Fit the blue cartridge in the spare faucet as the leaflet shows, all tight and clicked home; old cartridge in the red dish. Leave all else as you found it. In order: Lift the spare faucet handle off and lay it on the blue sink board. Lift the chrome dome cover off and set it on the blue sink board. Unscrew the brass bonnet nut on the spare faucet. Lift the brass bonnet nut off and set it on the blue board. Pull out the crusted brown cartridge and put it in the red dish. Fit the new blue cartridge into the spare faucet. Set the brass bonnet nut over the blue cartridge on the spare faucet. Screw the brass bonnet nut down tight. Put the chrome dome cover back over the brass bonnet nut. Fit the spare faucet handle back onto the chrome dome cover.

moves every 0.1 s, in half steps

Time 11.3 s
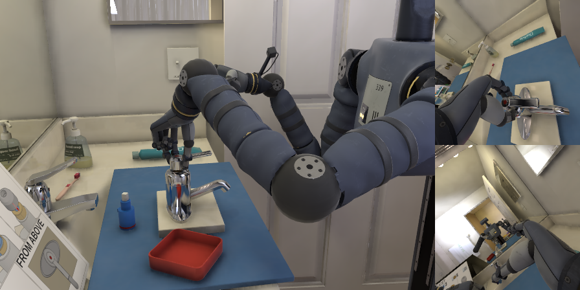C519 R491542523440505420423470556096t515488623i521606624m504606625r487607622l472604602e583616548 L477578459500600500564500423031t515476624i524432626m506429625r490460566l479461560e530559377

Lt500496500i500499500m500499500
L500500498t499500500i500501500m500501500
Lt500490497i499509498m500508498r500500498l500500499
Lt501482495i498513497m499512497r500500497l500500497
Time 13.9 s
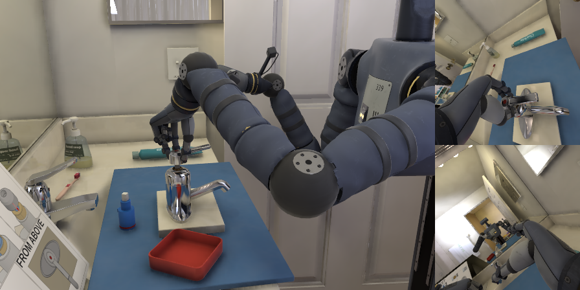C519 R491542523440505420423470556096t515488623i521606624m504606625r487607622l472604602e583616548 L477575459501600500564500423023t517471623i525436625m505431625r490457556l478458551e530557377

L500494500
L500486500
L500478500
L500476500
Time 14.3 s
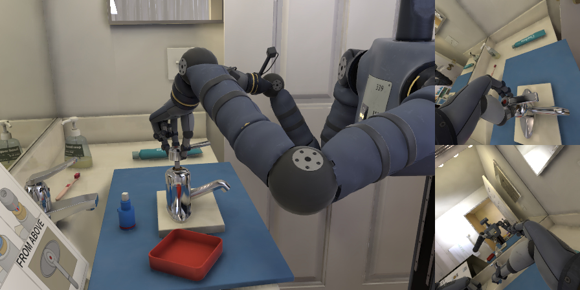C519 R491542523440505420423470556096t515488623i521606624m504606625r487607622l472604602e583616548 L477572459500600500564500423023t517471623i525436625m505431625r490457556l478458551e529556377

L500476500t500470488
hold
L502494500
hold
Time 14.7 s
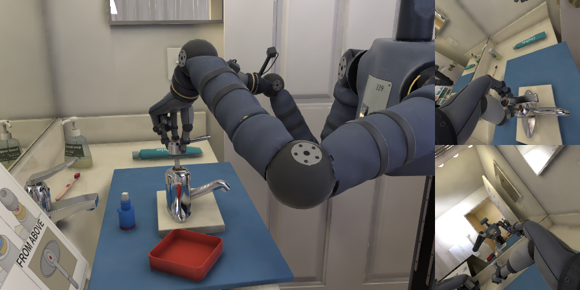C519 R491542523440505420423470556096t515488623i521606624m504606625r487607622l472604602e583616548 L477569459500600500564500423023t516471623i525436625m505431625r490457556l478458551e528554378

hold
L493500505500490500500
L486502512500480502500
L479504520499472504500
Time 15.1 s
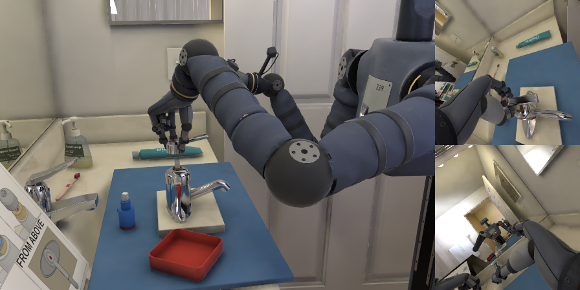C519 R491542523440505420423470556096t515488623i521606624m504606625r487607622l472604602e583616548 L476569460500600500570500428023t515471623i525437625m505431625r490457556l478458551e528554379

L475504523498466504500
L475502525498462504500
L474502527499462504500
L475502525499462504500
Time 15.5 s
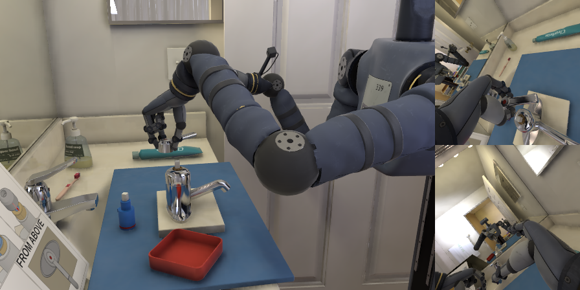C519 R491542523440505420423470556096t515488623i521606624m504606625r487607622l472604602e583616548 L470570466498600499586501449023t515471623i525437625m505431625r490457556l478458551e524552387

L475504525499462504500
L475504525499462506500
L473506525497462506500
L473506525498462504500
